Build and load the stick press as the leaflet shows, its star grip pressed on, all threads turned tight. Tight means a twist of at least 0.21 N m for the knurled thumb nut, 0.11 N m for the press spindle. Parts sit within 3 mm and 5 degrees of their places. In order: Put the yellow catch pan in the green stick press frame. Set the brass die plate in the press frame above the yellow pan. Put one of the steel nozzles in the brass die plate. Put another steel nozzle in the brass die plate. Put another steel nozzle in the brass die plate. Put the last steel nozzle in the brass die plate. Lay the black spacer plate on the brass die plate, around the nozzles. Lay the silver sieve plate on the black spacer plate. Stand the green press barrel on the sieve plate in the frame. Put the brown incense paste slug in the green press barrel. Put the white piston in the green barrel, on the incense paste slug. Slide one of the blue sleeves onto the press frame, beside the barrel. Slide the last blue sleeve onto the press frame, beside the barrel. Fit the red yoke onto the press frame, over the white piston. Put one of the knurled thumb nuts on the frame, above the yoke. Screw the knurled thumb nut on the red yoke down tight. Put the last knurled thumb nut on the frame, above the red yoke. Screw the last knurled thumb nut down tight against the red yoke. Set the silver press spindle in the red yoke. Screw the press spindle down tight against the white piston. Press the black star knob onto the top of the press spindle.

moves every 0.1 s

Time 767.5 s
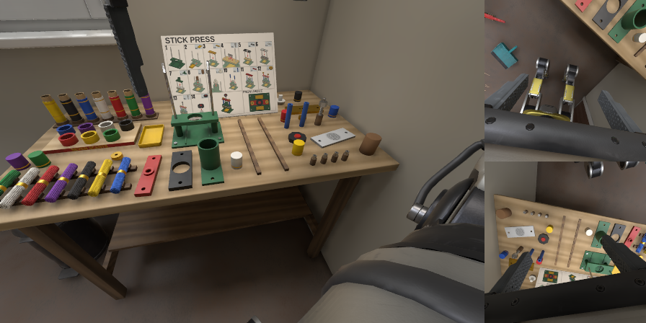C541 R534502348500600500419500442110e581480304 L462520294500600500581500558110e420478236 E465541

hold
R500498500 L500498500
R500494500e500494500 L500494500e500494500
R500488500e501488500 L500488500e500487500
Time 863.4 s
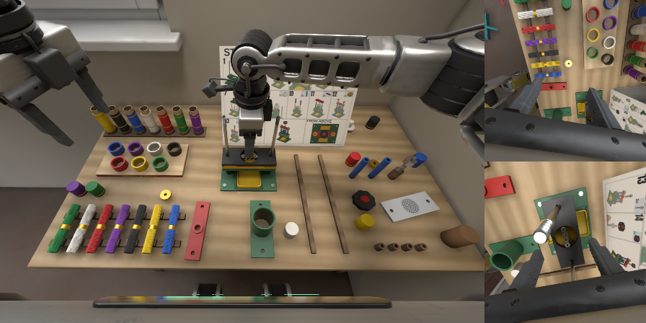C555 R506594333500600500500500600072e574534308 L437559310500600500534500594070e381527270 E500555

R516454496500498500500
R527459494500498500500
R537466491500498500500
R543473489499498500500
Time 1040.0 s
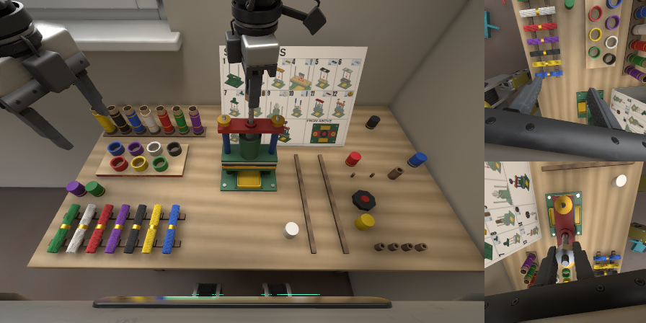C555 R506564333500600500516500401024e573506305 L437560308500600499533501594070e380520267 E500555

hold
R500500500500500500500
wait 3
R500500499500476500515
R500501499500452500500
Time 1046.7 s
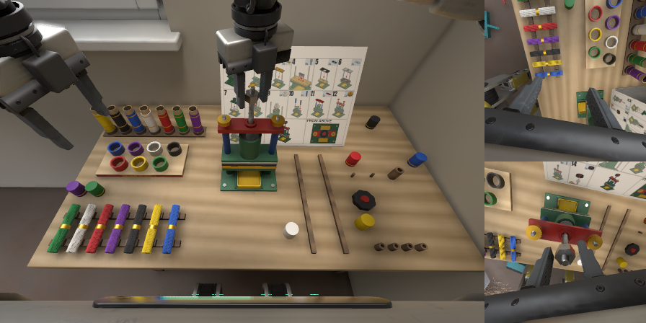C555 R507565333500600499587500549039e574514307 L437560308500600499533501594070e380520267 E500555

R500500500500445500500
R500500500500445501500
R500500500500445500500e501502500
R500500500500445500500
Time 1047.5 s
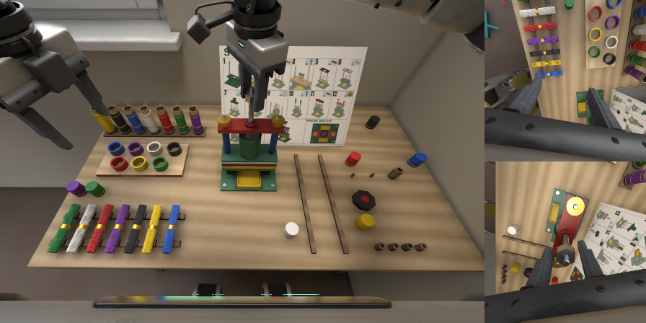C555 R506565333500600500442500581039e573517307 L437560308500600499533501594070e380520267 E500555

R500500500500446500500
R500500500500449500500
R500500500500468500500
R500500500500489500500
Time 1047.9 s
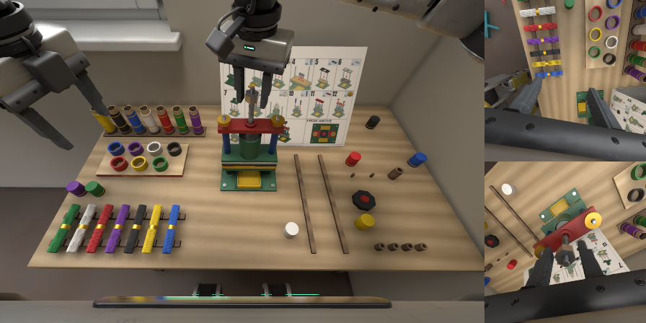C555 R506565333500600500406500535039e574519308 L437560308500600499533501594070e380520267 E500555

hold
R500500500500500500480
hold
hold
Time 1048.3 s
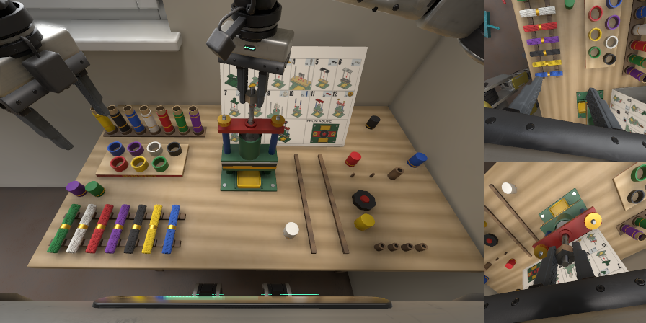C555 R506565333500600500406500535024e574519308 L437560308500600499533501594070e380520267 E500555

hold
R500500500500504500500
R500500500500524500500
R500500500500544500500
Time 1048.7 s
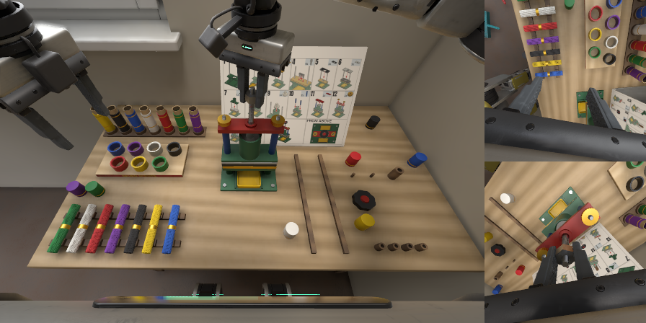C555 R506565333500600500418500557024e573519308 L437560308500600499533501594070e380520267 E500555

R501500500500553500500e501494499
R501500500500555500500
R501500500500555500500
R501500500500555500500
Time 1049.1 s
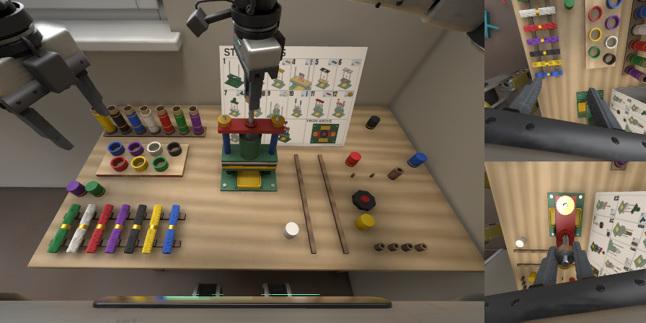C555 R506566333500600500487500599024e574517307 L437560308500600499533501594070e380520267 E500555

R501501500500555500500
R501501499500554500500
R501501499500554500500
R501501499500555500500e500493499
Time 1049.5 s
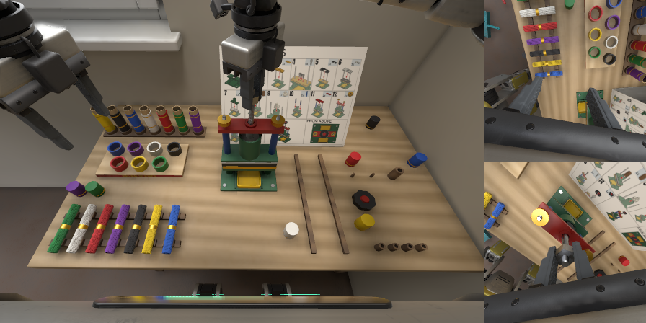C555 R506566333500600500564500577024e574515307 L437560308500600499533501594070e380520267 E500555

R501501499500555500500
R501501499499555500500
R501501499499555500500
R500501499500555500500
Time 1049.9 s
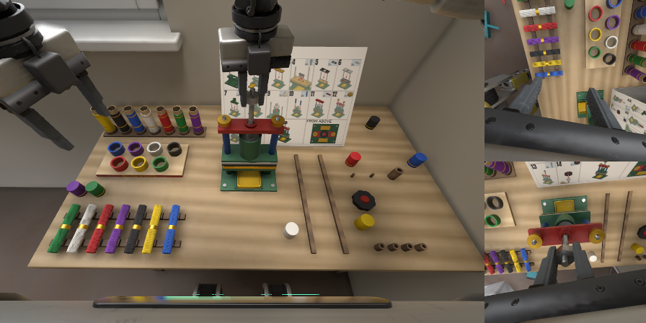C555 R506566333500600500600500503024e574513307 L437560308500600499533501594070e380520267 E500555

R500501499500555500500
R500501499500554500500
R500501499500554500500
R500501499500555500500e499491498
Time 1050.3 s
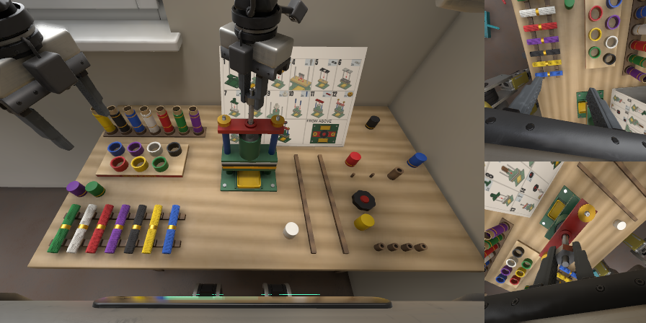C555 R507566333500600500569500428024e574511306 L437560308500600499533501594070e380520267 E500555

R500501499500555500500
R500501499500551500500
R500501499500531500500
R500500499500511500500
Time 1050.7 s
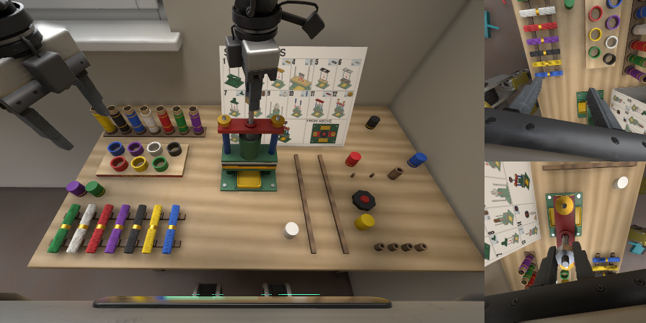C555 R507566333500600500517500402024e573508305 L437560308500600499533501594070e380520267 E500555

hold
hold
R500500499500476500515
R500500499500453500500
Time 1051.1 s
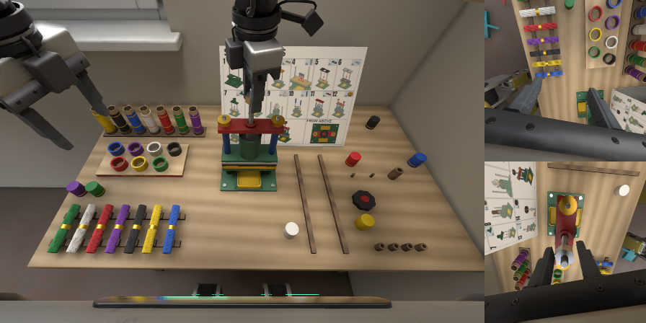C555 R507566333500600500540500408039e573508306 L437560308500600499533501594070e380520267 E500555

R500500500500445500500
R500500501500445500500
R500500501500445500500
R500500500500445500500
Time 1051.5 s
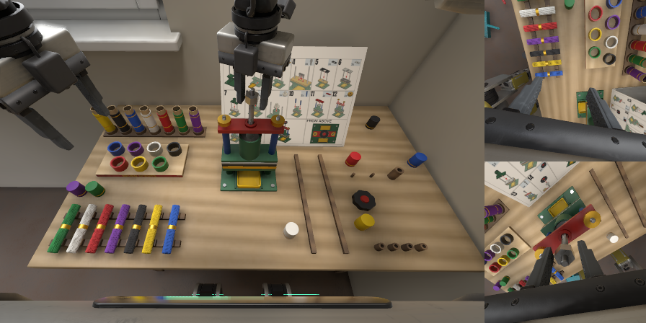C555 R506566333500600500595500469039e574512306 L437560308500600499533501594070e380520267 E500555

R500500500500445500500
R500500500500445500500
R500500500500446500500
R500500500500446500500
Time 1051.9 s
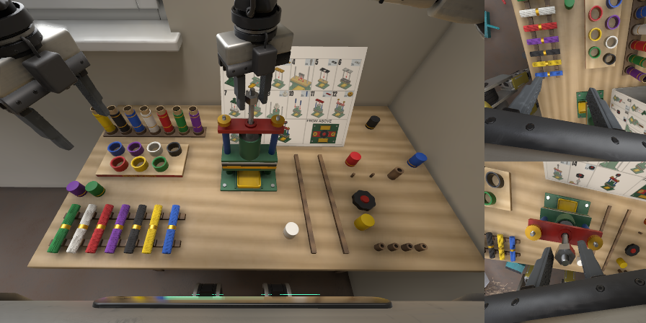C555 R507566333500600500587500549039e574514307 L437560308500600499533501594070e380520267 E500555

R500500500500445500500
R500500501500445501500
R500500500500445500500
R500500500500445500500
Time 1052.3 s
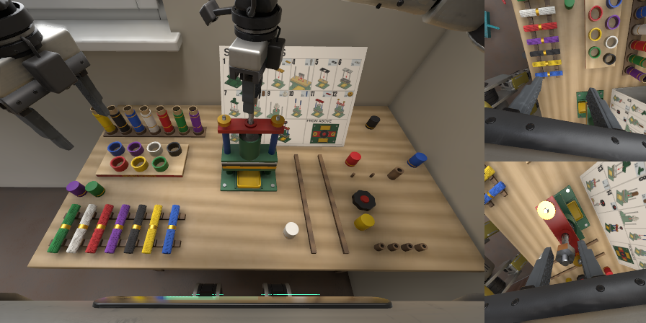C555 R506566333500600500521500598039e574516307 L437560308500600499533501594070e380520267 E500555

R500500500500445500500e500501500
R500500500500446500500
R500500500500445500500
R500500500500445500500
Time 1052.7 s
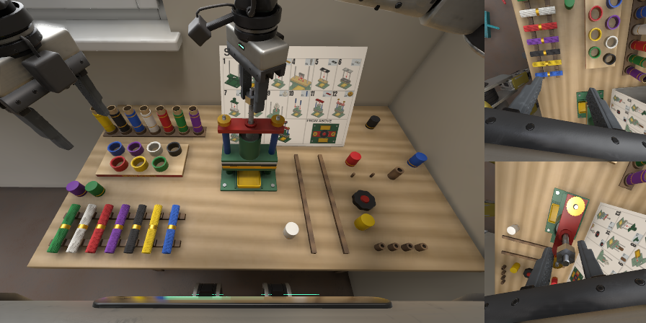C555 R507566333500600500442500581039e574517307 L437560308500600499533501594070e380520267 E500555

R500500500500445500500
R500500500500449500500
R500501500500469500500
R500500500500489500500
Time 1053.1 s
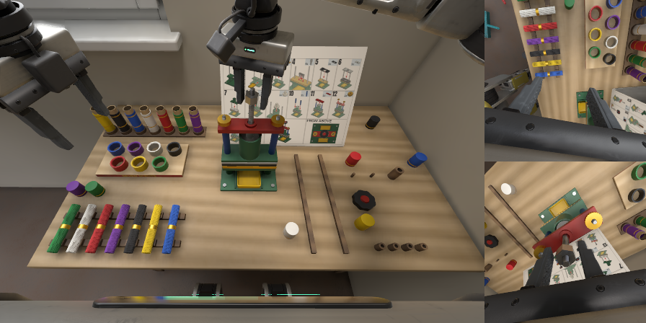C555 R507566333500600500406500535039e574519308 L437560308500600499533501594070e380520267 E500555

hold
R500500500500500500480
hold
hold
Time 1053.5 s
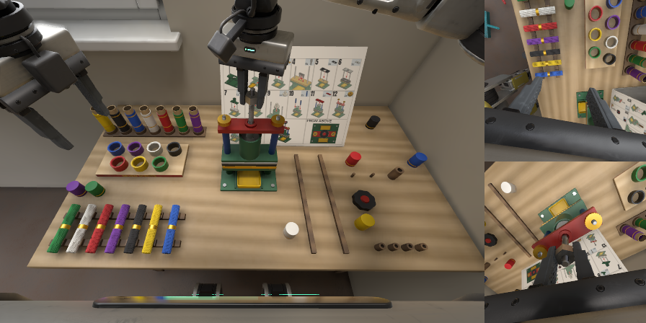C555 R506566333500600500406500534024e574519308 L437560308500600499533501594070e380520267 E500555

hold
R500500500500504500500
R500500500500524500500
R500500500500544500500
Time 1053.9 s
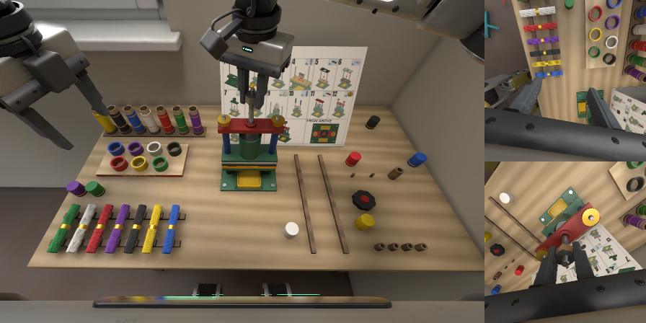C555 R506566333500600500417500556024e574519308 L437560308500600499533501594070e380520267 E500555

R500500500500553500500
R500500499500555500500e501494499
R500500499500555500500
R500500499500555500500
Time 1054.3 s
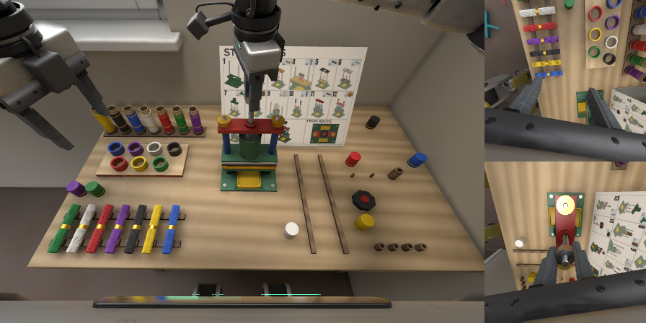C555 R506566333500600500486500599024e574517307 L437560308500600499533501594070e380520267 E500555

R500500499500555500500
R500500499500554500500
R500500499500554500500
R500500499500555500500
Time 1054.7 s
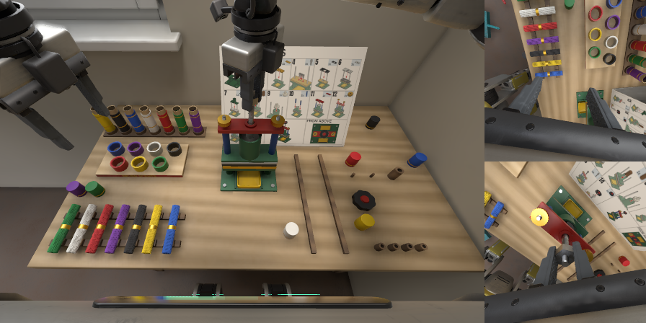C555 R506567333500600500564500577024e574516307 L437560308500600499533501594070e380520267 E500555

R500500499500555500500
R500500499500555500500e499493499
R500500499500555500500
R500500499500555500500
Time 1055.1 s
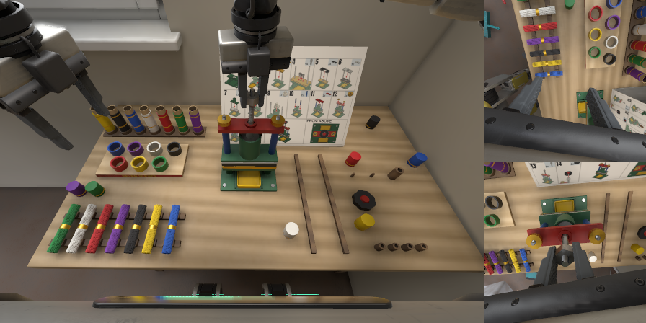C555 R506567333500600500600500503024e574513307 L437560308500600499533501594070e380520267 E500555

R500501499500555500500
R500501499500554500500
R500501499500554500500
R500501499500555500500
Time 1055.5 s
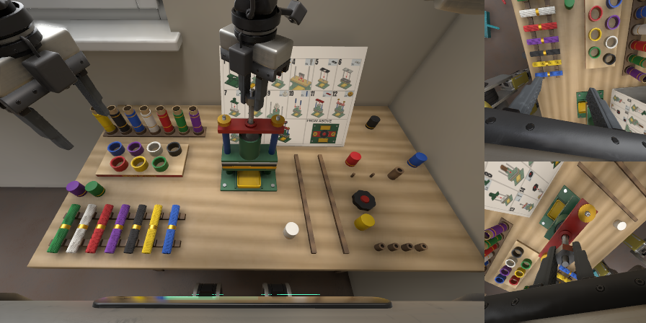C555 R506567333500600500570500428024e574511306 L437560308500600499533501594070e380520267 E500555

R500501499500555500500e499491498
R500501499500551500500
R500500499500532500500
hold
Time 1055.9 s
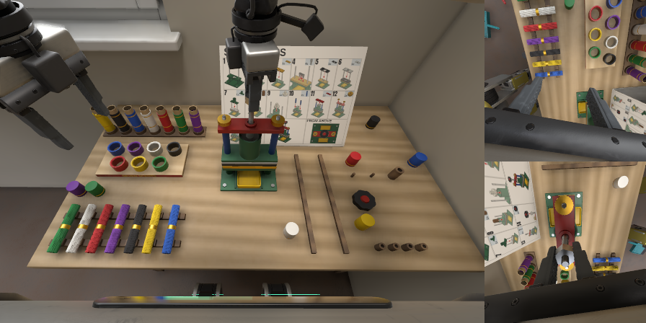C555 R506567333500600500517500401024e573508306 L437560308500600499533501594070e380520267 E500555

hold
hold
R500500499500478500515
R500500499500456500500
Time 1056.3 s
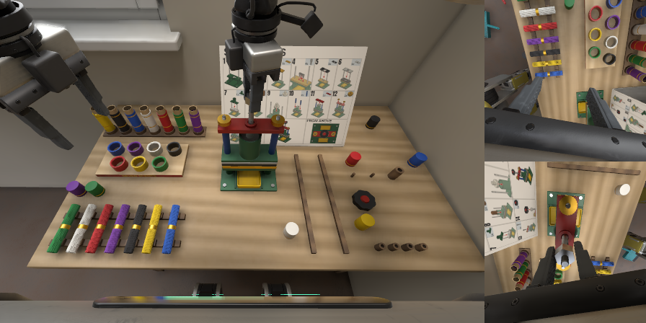C555 R506567333500600500538500408039e573509306 L437559308500600499533501594070e380520267 E500555

R500500500500448500500
R500500501500448500500
R500500501500449500500
R500500500500449500500
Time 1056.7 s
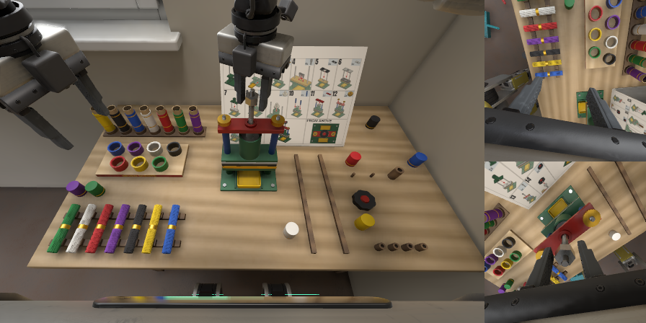C555 R506567333500600500593500462039e574512306 L437559308500600499533501594070e380520267 E500555

R500500500500449500500
R501500500500449500500
R500500500500449500500
R500500500500448500500
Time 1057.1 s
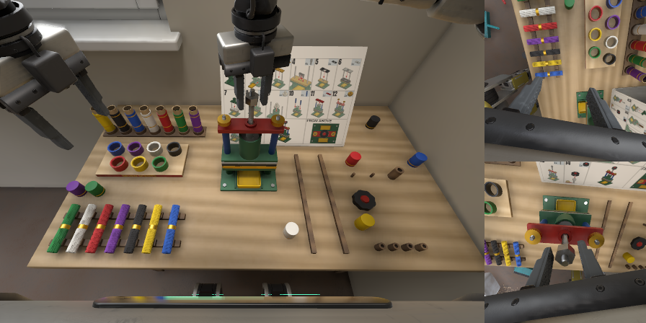C555 R506567333500600500592500539039e574514307 L437559308500600499533501594070e380520267 E500555

R500500500500448500500
R500500500500449501500
R500501500500449501500
R500501500500449500500
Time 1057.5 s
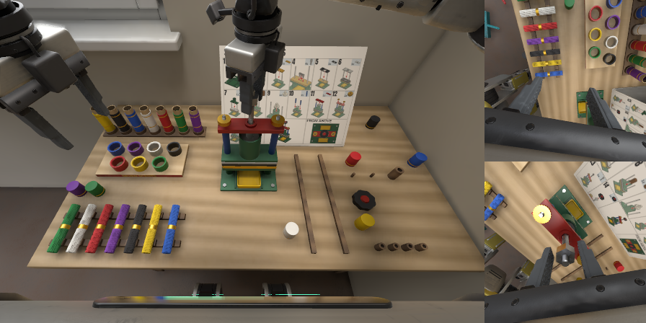C555 R507567333500600500538500593039e574517307 L437559308500600499533501594070e380520267 E500555

R500500500500449500500
R500499500500452500500e500499500
R500500500500470500500
hold
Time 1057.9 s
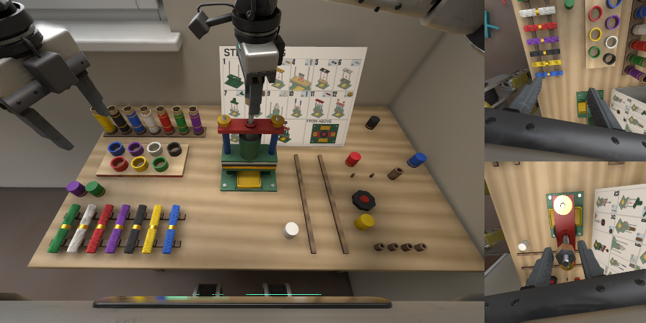C555 R506567333500600500483500599039e574517307 L437560308500600499533500594070e380520267 E500555

R500500500500499500500
R500500500500500500480
hold
hold
hold
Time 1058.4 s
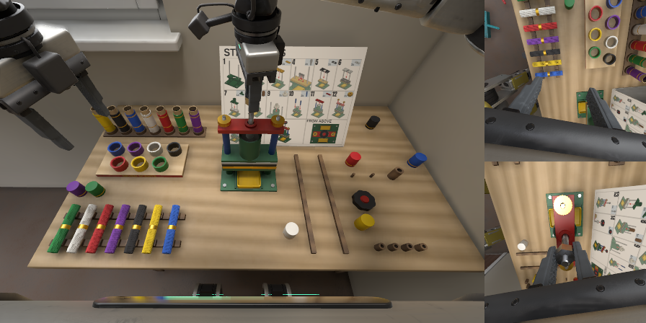C555 R506567333500600500483500598025e574517307 L437560308500600499533501594070e380520267 E500555

R500500499500504500500
R500500499500522500500
R500500499500542500500
R500500499500551500500
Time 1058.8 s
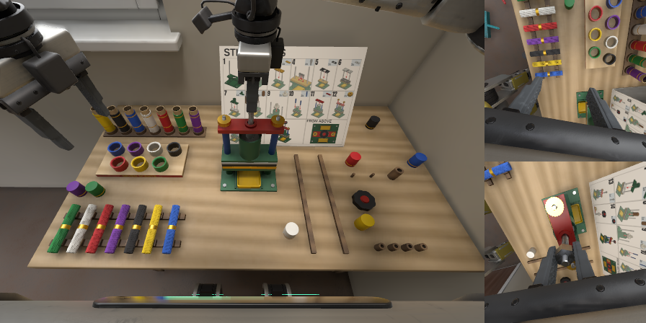C555 R506567333500600500515500599025e574517307 L437560308500600499533501594070e380520267 E500555

R500500499500552500500
R500500500500552500500
R500500500500553500500
R500501500500553500500
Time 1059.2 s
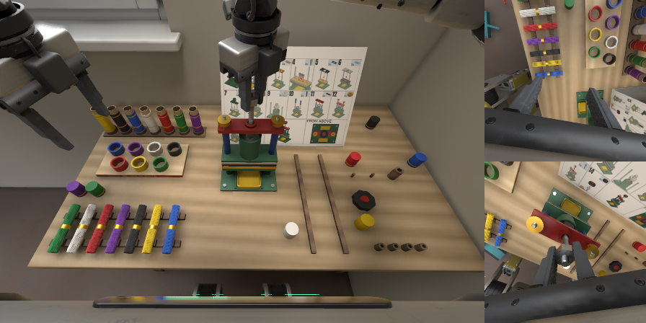C555 R506567333500600500581500558025e574515307 L437560308500600499533501594070e380520267 E500555

R500501500500552500500
R500501500500552500500e499493499
R500501500500553500500
R500501500500553500500
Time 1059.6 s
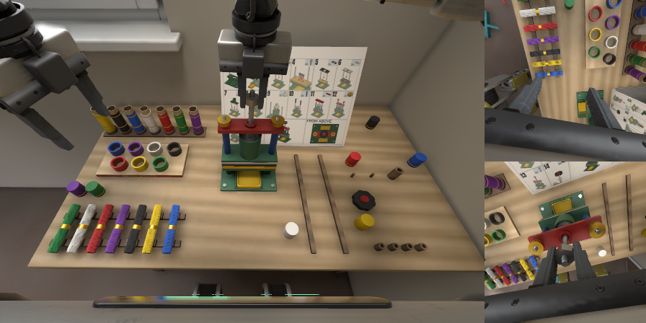C555 R506567333500600500598500482025e574513307 L437560308500600499533500594070e380520267 E500555

R500501500500552500500
R500501500500552500500
R500501500500549500500
R500501500500534500500
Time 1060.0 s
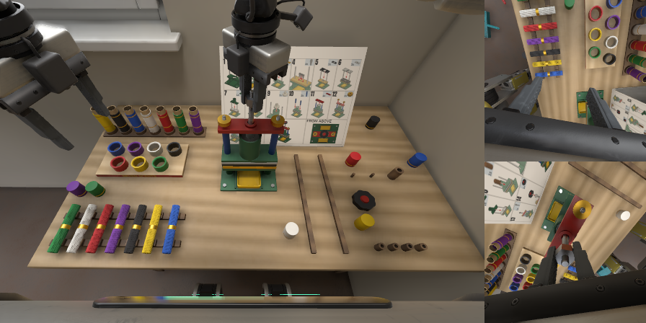C555 R506568333500600500558500418025e573511306 L437560308500600499533501594070e380520267 E500555

R500500499500518500500
R500500499500511500500
R500500500500509500500
hold
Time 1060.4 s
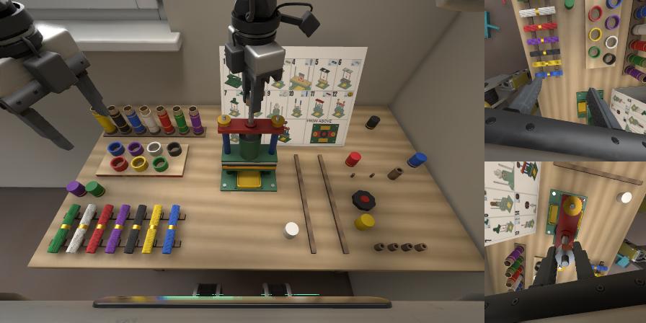C555 R506568333500600500540500408025e573510306 L437560308500600499533501594070e380520267 E500555

R501500500500503500500
hold
hold
R501500500500502500515 L500490500
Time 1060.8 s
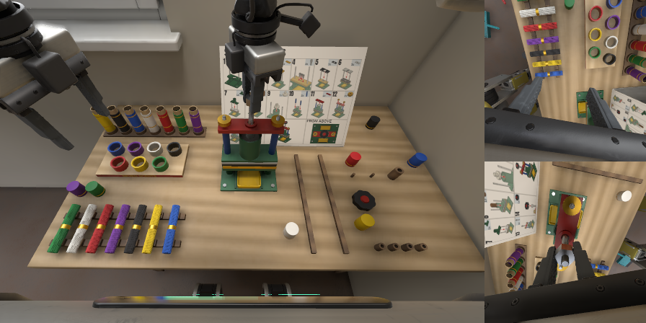C555 R506568333500600500539500408027e574510306 L437559308500600499533501594070e380520267 E500555

R501499500500502500516 L500482500
R501491500500501500500 L500481502500501500500
R503481500500499500500 L499486504
R512478500500498500500 L499493504500501500500
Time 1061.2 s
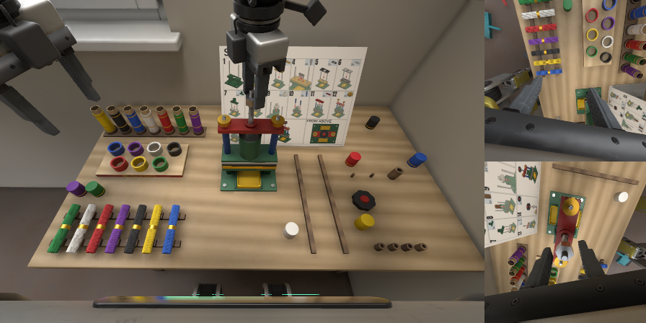C555 R508562333500600500539500408041e574509306 L437552309500600499534500594070e381517269 E500555

R523481500500497500505 L500499502
R536489500500496500500 L500501501
R545497498500495500504
R549505497500495500500
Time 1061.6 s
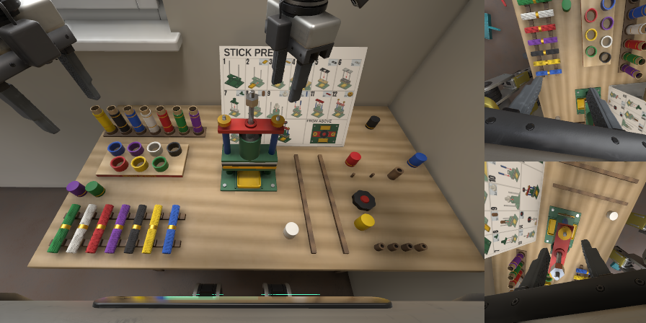C555 R525558332500600500544500410050e587507301 L437552310500600500534500594070e381517269 E500555

R549511496499494500504e540507480
R547517493499493500500
R546519491500494500505
R545522490500494499500
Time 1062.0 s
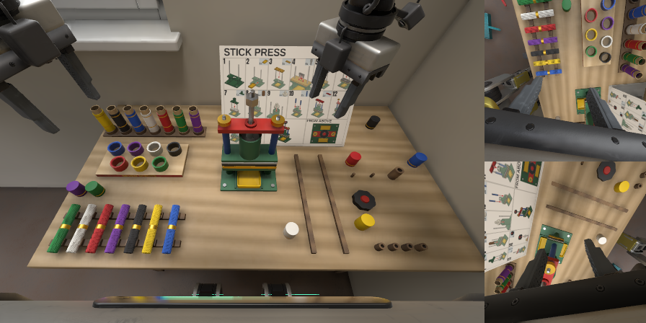C555 R546566329499600500553500415059e604512291 L437552310500600500534500594070e381517269 E500555

R543524488500493499504
R541527486500493500500
R539528485500494500504
R537530485500494500500
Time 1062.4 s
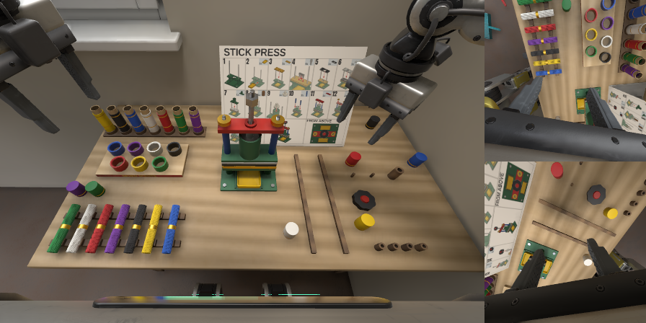C555 R564578323500600500561500421067e618519278 L437552310500600500534500594070e381517269 E500555

R536532484500494499504
R534534483500494499500
R531536483500494500503
R528538484500495500500
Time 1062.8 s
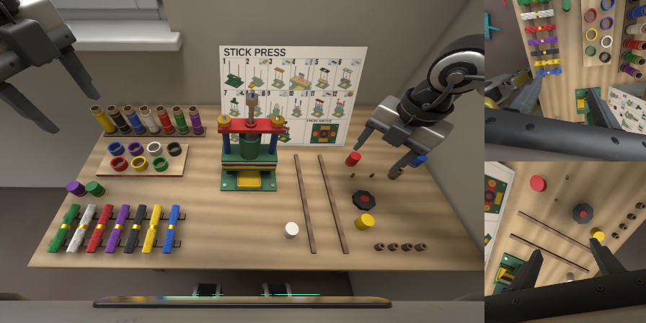C555 R578594316500600500568500427074e626526265 L437552310500600500534500594070e381517269 E500555

R526541485500496500500
R522543487e505507486
R518544489500499500500
R513541492
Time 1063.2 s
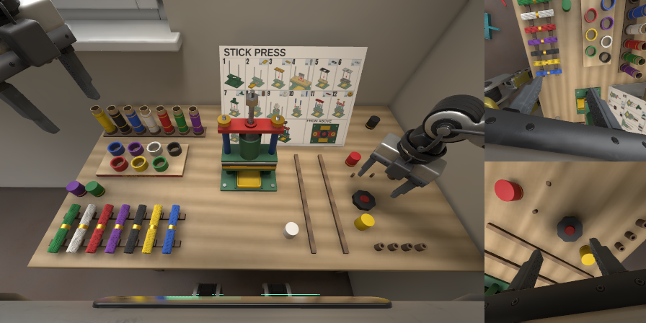C555 R588613310500600500571500429074e629530258 L437552310500600500534500594070e381517269 E500555

R508537495
R503528497
R501519499
R500510500
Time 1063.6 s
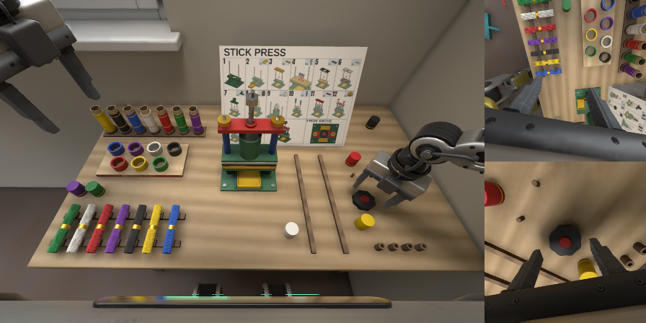C555 R589624309500600500571500429074e628533260 L437552310500600500534500594070e381517269 E500555

hold
hold
hold
R500509500
R500518499
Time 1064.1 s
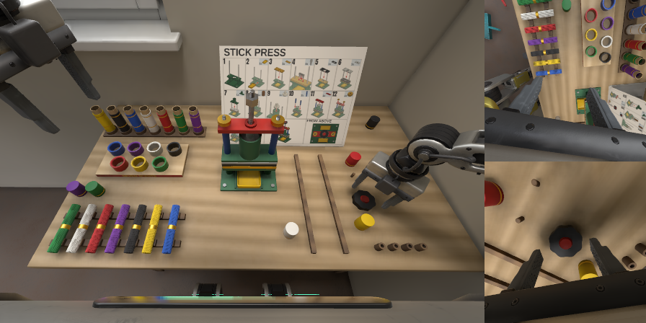C555 R589626309500600500571500429074e627534261 L437552310500600500534500594070e381517269 E500555

R500520499
R500517500
R500510501
R500503500
